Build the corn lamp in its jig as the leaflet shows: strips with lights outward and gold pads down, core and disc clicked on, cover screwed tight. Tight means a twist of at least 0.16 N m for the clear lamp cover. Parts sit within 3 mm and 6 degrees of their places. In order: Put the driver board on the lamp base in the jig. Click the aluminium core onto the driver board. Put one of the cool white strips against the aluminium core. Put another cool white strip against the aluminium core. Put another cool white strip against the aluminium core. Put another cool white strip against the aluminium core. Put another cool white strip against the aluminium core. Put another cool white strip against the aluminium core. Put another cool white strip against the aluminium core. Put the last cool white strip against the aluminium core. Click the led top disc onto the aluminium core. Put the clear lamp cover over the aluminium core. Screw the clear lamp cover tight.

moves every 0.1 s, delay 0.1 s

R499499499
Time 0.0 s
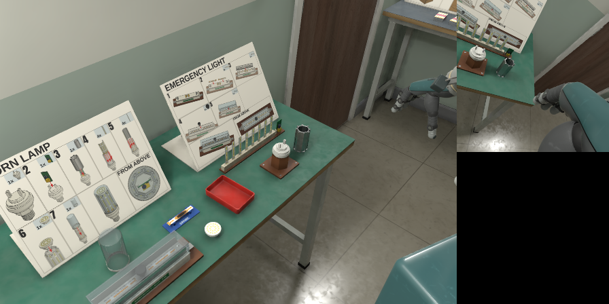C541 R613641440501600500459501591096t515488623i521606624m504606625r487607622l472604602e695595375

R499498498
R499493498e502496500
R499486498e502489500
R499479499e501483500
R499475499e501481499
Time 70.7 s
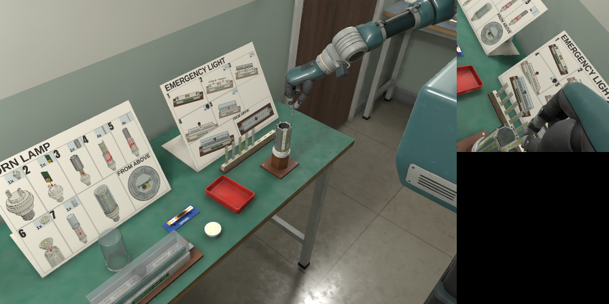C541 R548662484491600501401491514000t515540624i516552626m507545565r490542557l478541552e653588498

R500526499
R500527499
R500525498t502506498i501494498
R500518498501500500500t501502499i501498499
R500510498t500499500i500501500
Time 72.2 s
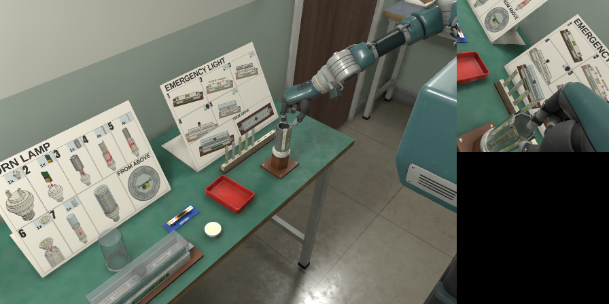C541 R546673485491600501402491517004t515533624i515561626m507543571r490540564l478540557e648593500

R466495522499519497500r500500502
R460510526498524497500m500501502l501500501e452507505
R461522527499526497500
R466529523499525497500
R473533518499523497500m499501501
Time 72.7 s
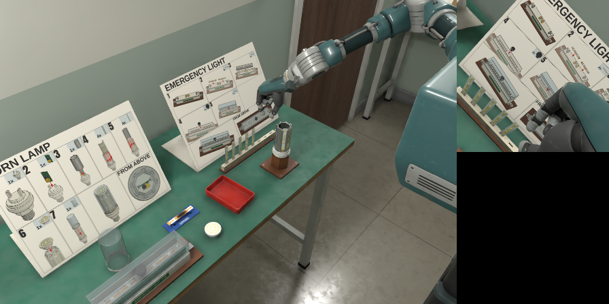C541 R527680499498600500416498555004t515533624i515561626m507543573r490540566l479539559e624598501

R481534513500517498500
R488532508500509499500
R495528503500504500500e485516495
R499522500
R500514499
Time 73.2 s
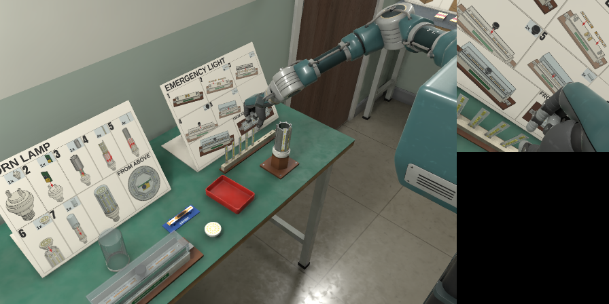C541 R521695503500600499427500568005t515533624i515561626m506544574r490540566l479539559e613607499

R501507499
hold
hold
Ri500498500
Rt500505500i501494500
Ri501494500
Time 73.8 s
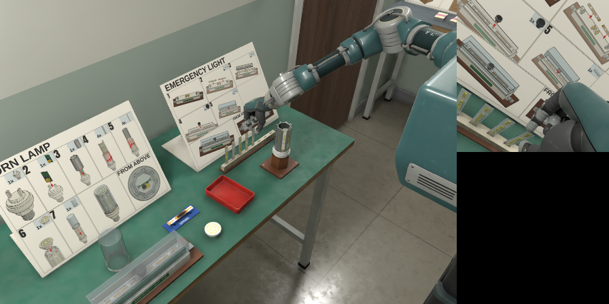C541 R522697503500600500427500568003t515533624i516560626m506544574r490540566l479539559e613609499

Rt500505500i501493500
Rt500505500i501494499
Rt500504500
Rt499505500
Rt500503499i500495499
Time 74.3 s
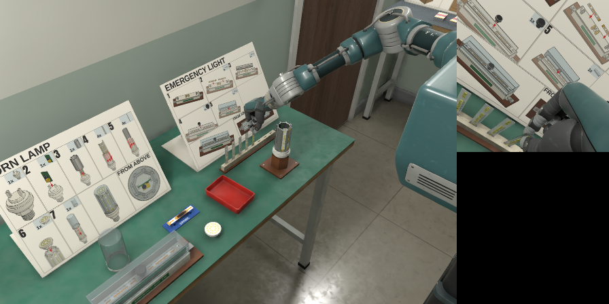C541 R522697503500600500427500568000t515539625i517553626m506544574r490540566l479539559e613609499

Rt501506497i501491497m501500497r500500497l500500498
R500493498
R500484498t501509497i502491497m500500497l500500497
R502473498501495500500m500500497r500500497
R504464496501487500500m500500497l501501498e516474506
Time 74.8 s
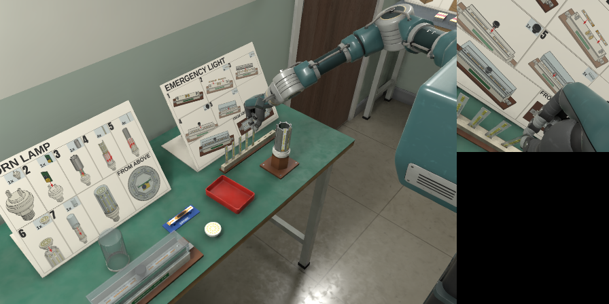C541 R522691503500600500425500566000t515539624i517552626m506544571r490540563l479540556e615605500

R509459492501477501500t501508498m500500497r500500497l501501498e523469506
R515457488501467502500e533465506
R518459487500463502500m500500497r500501497l500500498
R516466489500467502500e520462499
R512472491500473502500e514468497
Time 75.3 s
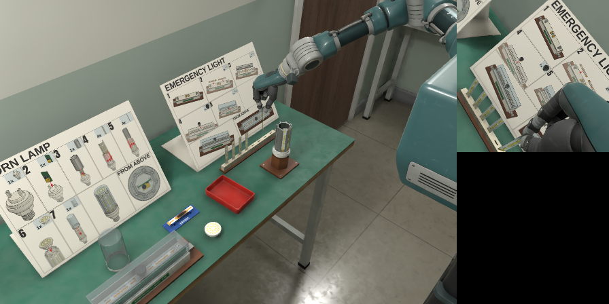C541 R529670499497600501402497518000t515540625i517552626m506544566r490541559l479540553e629587501

R510476491500476501500m500500498r500501499l500501499e515486498
R511476491500475501500e523510501
R515473489499471502500e528524501
R521471487499468502500e525527500
R523472484499468502500
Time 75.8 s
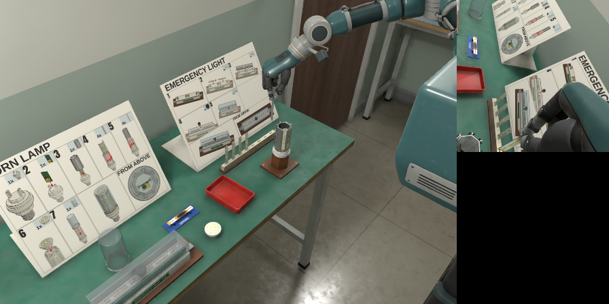C541 R537657494494600499405494469000t515540625i517552626m506544564r490542558l478541553e641590501

R524480482499471501500
R522491483499478501500
R516500488499487500500
R510505493499494499500
R504504496
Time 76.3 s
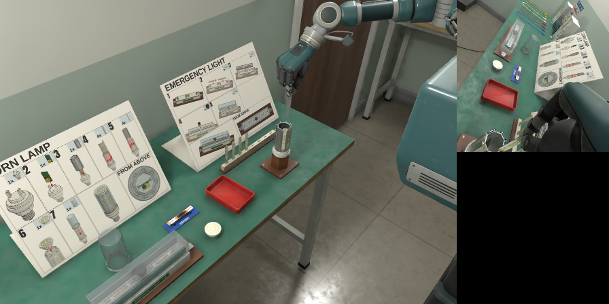C541 R546652488494600495421492439000t515540625i517552626m506544564r490542558l478541553e647593500

hold
Rt502508497r500501499
hold
R501502499
R502508499501501501500
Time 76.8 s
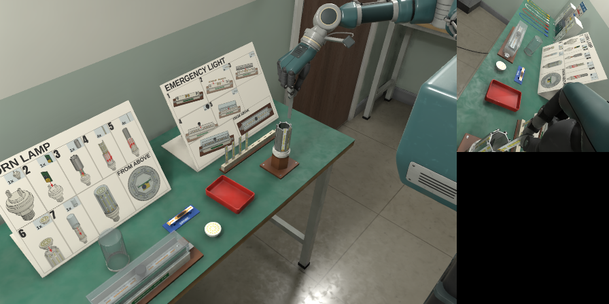C541 R547653488494600495421492439000t516540624i517552626m506544564r490542557l478541552e647594500

R502511499
R501509499500500501500
R499506499
R499505498
R500504498
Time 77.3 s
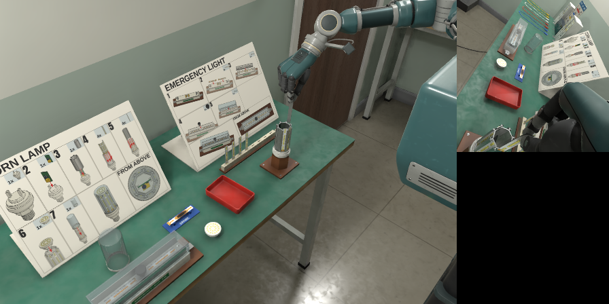C541 R547658488493600495421491440000t516540624i517552626m506544564r490543557l478541552e647596500

R501503498
R500502498
R500501498
hold
hold
R500507499
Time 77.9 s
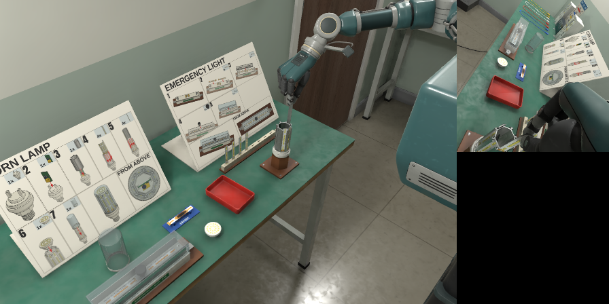C541 R547659488493600495421491439000t516540624i517552626m506544564r490543557l478541552e647596500

R500515499e497503501
R500523499
R500526500
R500527499
R500525499500501500500t502506498i500494498
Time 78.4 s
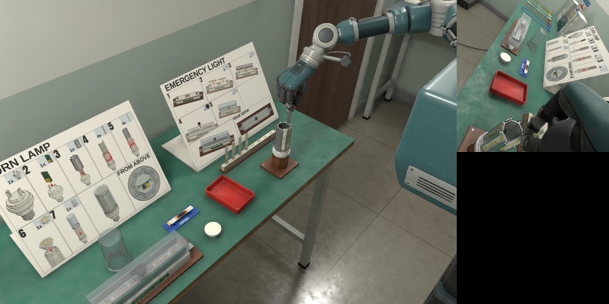C541 R547669488493600495421491439000t516540624i517552626m506544564r490543557l478541552e645600500

R500517499t501502499i500498499
R500510499t500499500i500501500
R500505499t500499500
R500503498t500498500i500502500
Rt500497500i500502500
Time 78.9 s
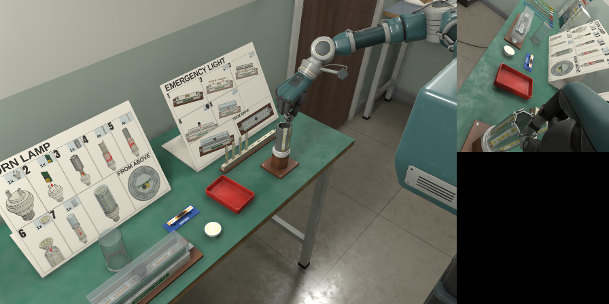C541 R547676488493600495420491440000t515538624i517553626m506544564r490543557l478541552e644603500

Rt500494500i499507500m500500502r500499501l500499501
Ri499508499m500499505r500500503l501498503
Rt500497500i499506500m500500504r500500504l500499503
Ri499503500r500499504
R496493500500505500500m500500502r500499502l500500502
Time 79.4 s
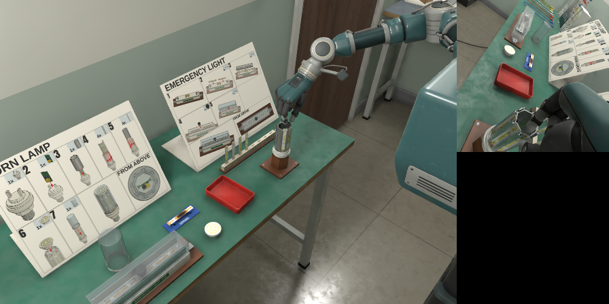C541 R547677488493600495420491440005t515533624i516561625m506544569r490542561l478540555e644603500

R487482502500513499500m500500502r500500502
R480480504501520499500m500500502r500500502l500500502e494482502
R478490504501524498500m500500502e487479503
R478499504500525498500m500500502r500500502l500500502e482479502
R478502505500525499500m500500502r500500502e478479501
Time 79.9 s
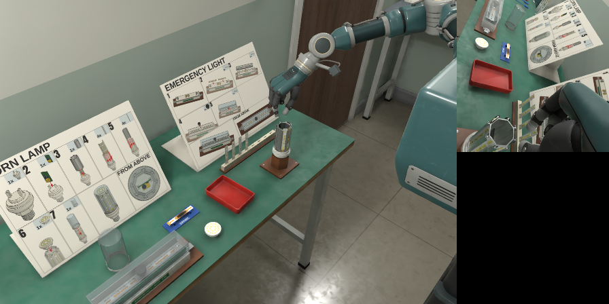C541 R539671491494600498406494467005t515533624i516562626m506544571r490541564l478540558e639594501

R479504505501525499500m500500502e478487501
R481507503500525498500m500500502r500499501e481503501
R483510502499525498500l501499501e486519502
R483512503500525498500r500499501
R481515506500529498500e484538498
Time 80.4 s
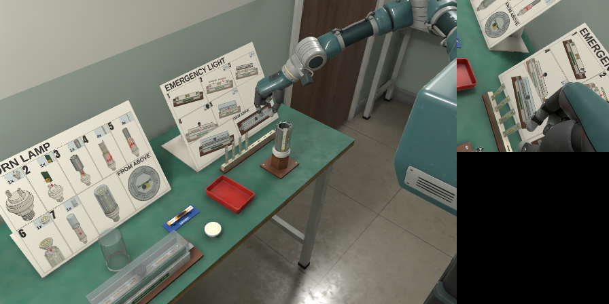C541 R528675494497600500401497512005t515533624i516562626m507544574r490540566l479539559e629596502

R475525507500539498500e472545495
R475534507499542498500
R479535504500532499500
R488534502500519499500
R496529501
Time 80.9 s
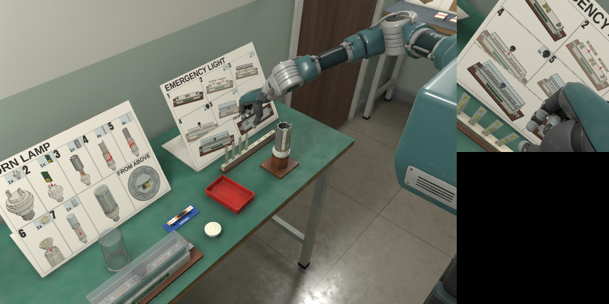C541 R516690497500600500424500565005t515533624i516562626m506544574r490540566l479539560e613615498

R500520500
R501510499
hold
hold
Rt500501500i500498500
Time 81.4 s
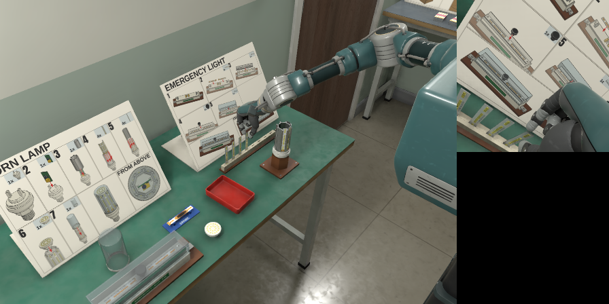C541 R516697498500600500427500568005t515533624i516562626m507544574r490540566l479539560e611618496

Rt499505500i500495500
Ri500494500
Rt500505500i501494500
Rt500504500i501494500
Rt500504500i501494499
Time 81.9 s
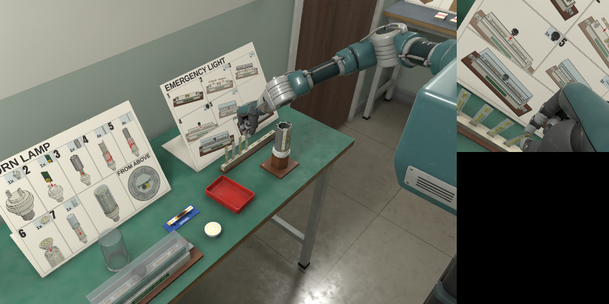C541 R516697497500600500427500568000t515538624i516555626m506544574r490540566l479539560e611618496

Rt500504500
R501493499t500502499
R501484498t501506498i501493498m500500499r500500498l500500499
R502474498501494500500t501507497i501491497m500500497r500500497l500500497e507482506
R504468497501484500500l501500497
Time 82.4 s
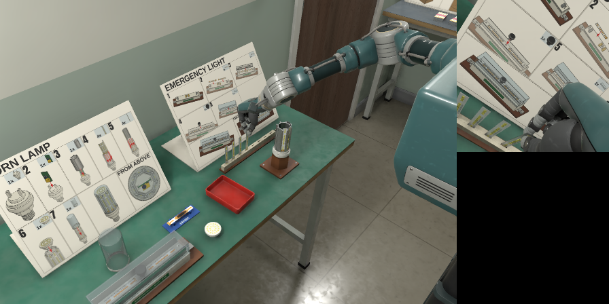C541 R516691497500600500424500565000t515540624i517552626m507544573r490540565l479539559e613615498

R508465496501472501500t501508497m500500497r500500497
R513466495500461501500t501507498m500500497r500500497l501501497e529468509
R514471495500460501500i501493498m500500497e525464507
R512476495500466502500m500500497r500500497e517472503
R510481495500470502500t501508498m500500497r500500497l500500498
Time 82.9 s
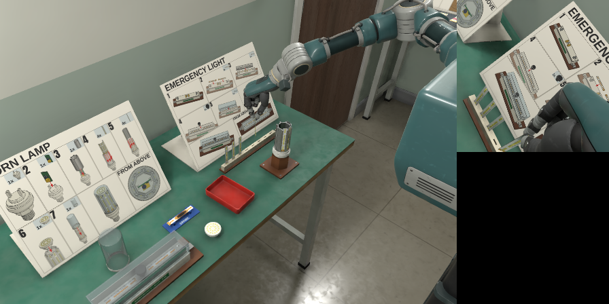C541 R522675496498600501401498510000t515539624i517552626m507544568r491540561l479540555e625599501

R509482496500471502500
R510484495500470501500m500501497r499501498l500501498e512513500
R511481495499469501500e510525499
R513480494499466501500e505527498
R514476494499459502500
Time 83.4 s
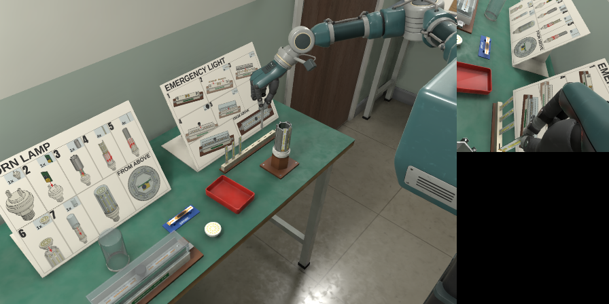C541 R528666494496600498410496456000t515539625i517551626m507545564r490541558l479541552e631605501

R517473493499453502500r500502499
R519471492499452501500
R522475491499454501500e478495499
R523481490499460500500e483493499
R522488491499470499500e490495499
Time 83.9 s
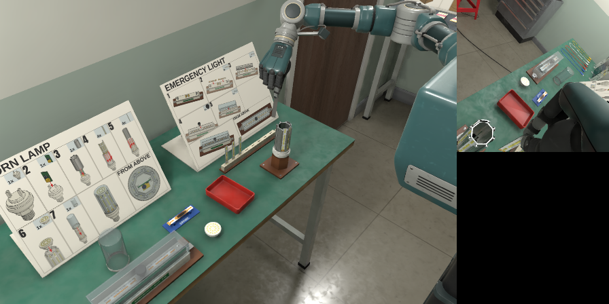C541 R538653490496600493471492405000t515539625i517551626m507545564r490542557l479541552e623604501

R516498494500483499500
R510504496500492499500
hold
hold
hold
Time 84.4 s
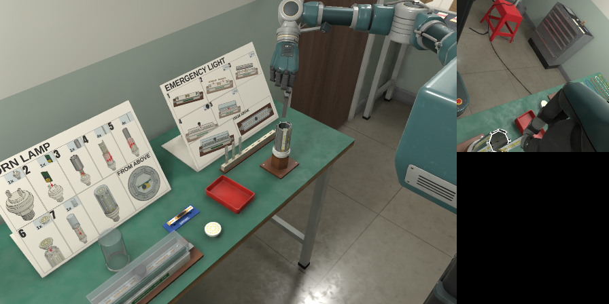C541 R543653489498600492487491401000t515539625i517551626m507545564r490542557l479541552e622605501

R499505498501499498500
R498510498501498496500
R498510498501498497500
R499507499
R501505499
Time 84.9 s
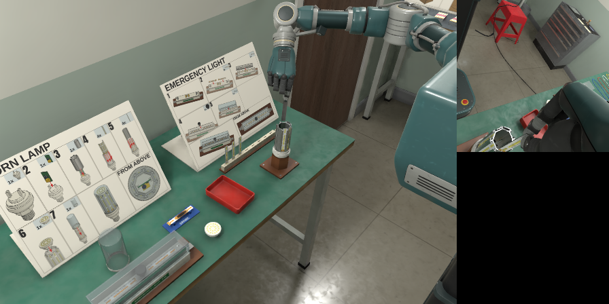C541 R542657489502600493489493401000t515539625i517551626m507545564r490542557l479541552e619606500

R501504498
R500504498
R500503498
hold
R500500498
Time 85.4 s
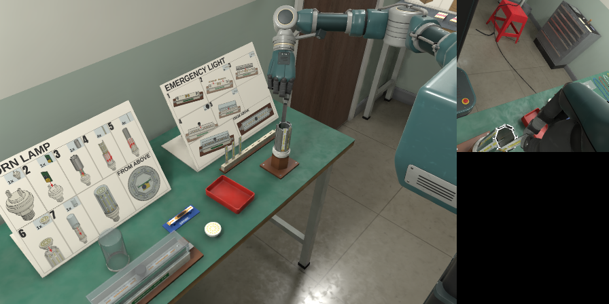C541 R543659489502600493489493401000t515539625i517551626m507545564r490542557l479541552e619607500

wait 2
R500507499
R500516499
R501523499
R500526499e499509498
R501527499e498510498
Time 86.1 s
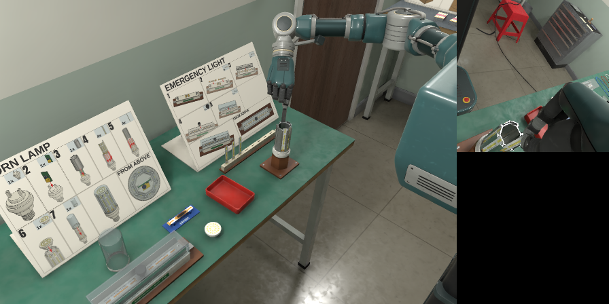C541 R543666489502600493489493401000t515539625i517551626m507545564r490542557l479541552e619611499

R500523499t502506498i501496499e496509498
R500517498t500502499i500499499
R500511498t500499500i500501500
R500505499t500499500
R500502499t500499500i499503501
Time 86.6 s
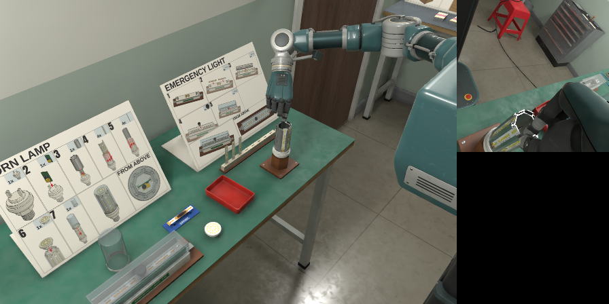C541 R543676489502600493489493401000t515537625i517551625m507545564r490542557l479541552e618614499

Rt500498500i499504501
Rt500495499i498513501m500500502r500499501l500500501
Rt500494500i498513499m500499505r500500502l500499502
Rt500497500i499510498m500499507r500497504l500499505
Ri500502499m500499506r500499506
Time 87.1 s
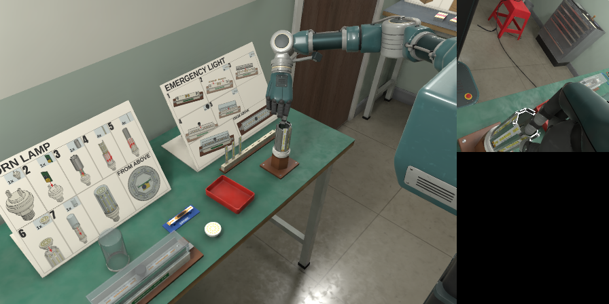C541 R543677489502600493489493401006t514532624i515562626m507544568r490542559l479540553e618614499

R497494499501506500500m500500505
R490484499501517500500m500500502r500500504l500500502
R482483500501529500500i500498500m500500502l500500502
R476493501501541500500r500500502e517495503
R473504500501548499500
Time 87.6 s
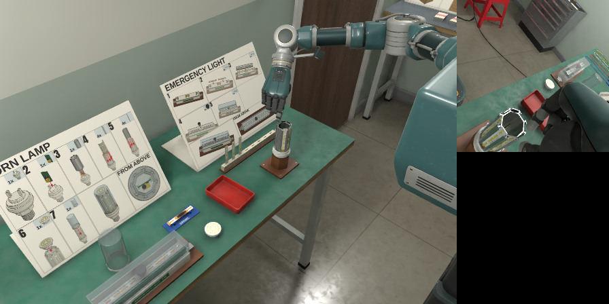C541 R537672490500600494459495409005t514532625i515562625m507543573r490540565l478540558e623612500

R474508500502551499500l501499501
R478509500502547500500e513491502
R482508500501539501500e504485503
R486509499501533500500e498486502
R487509499501531499500e494492501
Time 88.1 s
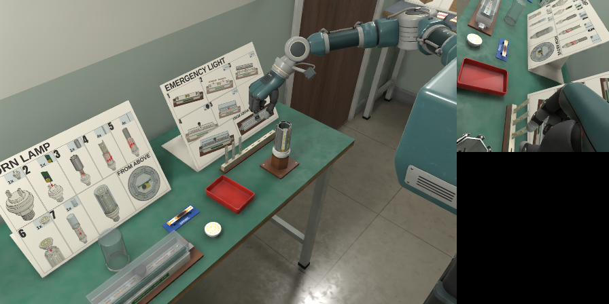C541 R525676491498600497405497468005t514532625i515561625m507543574r490540566l479539560e627606501

R487509499501530500500e494506499
R487510498501531499500e494524496
R486510499500533499500e490537492
R482515500501540499500e480541488
R479520501501545498500
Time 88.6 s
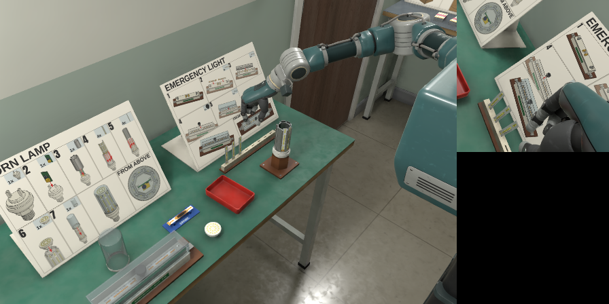C541 R518681491499600499403499525005t514532625i515561625m507543574r490540566l479539560e621618498

R480525500501538499500
R486529499501526499500
R494528500500514499500
R499523500
R501513499
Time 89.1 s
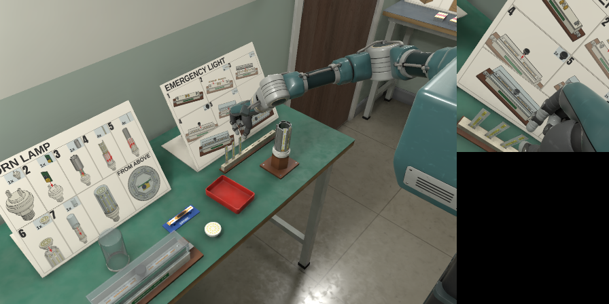C541 R510695492500600499427500568005t514532625i515561625m507543574r490540566l479539560e609630492

hold
R500499498501500500500
hold
hold
R499499500
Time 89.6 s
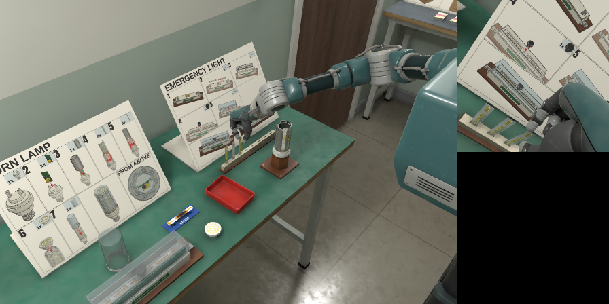C541 R510697491500600500427500568005t514532625i515561625m507543574r490540566l479539560e609631491

R499499501t500504500i500498500
R499499501t501506500i501496500
Ri501496500
Rt500506500i500495500
Rt500506500i500496500
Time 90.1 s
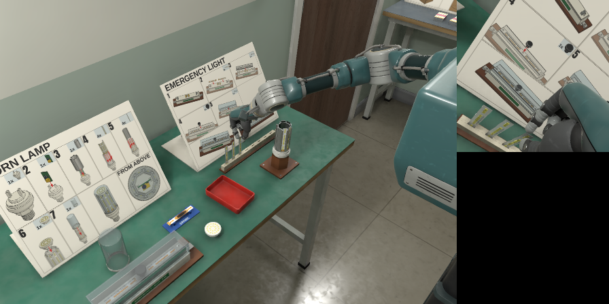C541 R510697492500600500427500568000t515538625i516557625m507543574r490540566l479539560e609631491

Ri500495500
R500498498t500502500i501495500
R500491499t501505498i501496499
R500481499500498500500t501509497i501493497m500500497r500500497l500500498
R503472498500486500500i501494497e511481511
